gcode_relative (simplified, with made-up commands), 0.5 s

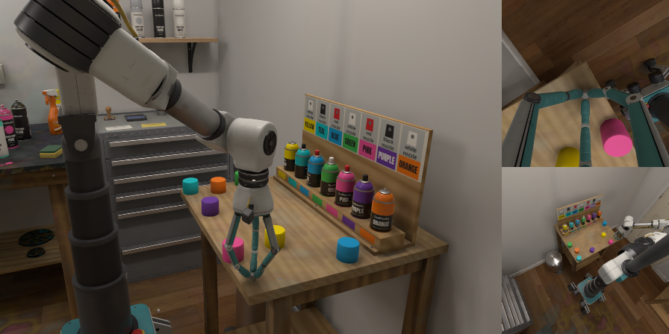R 313 -503 873, 0 0 -100, -50 87 0, 10, tips 0 -11 200, 9 5 200, -10 6 200. Base. Camera 28 -1172 1364, 36 87 -33, 92 -38 1

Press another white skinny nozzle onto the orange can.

G91 G1 X0.0 Y0.0 Z0.0 A0.0 B0.0 C0.0 S0.0
M100 (thumb) 0.0 6.1 -3.3
M100 (index) -9.4 -4.8 -4.9
M100 (middle) 9.0 -4.9 -5.0
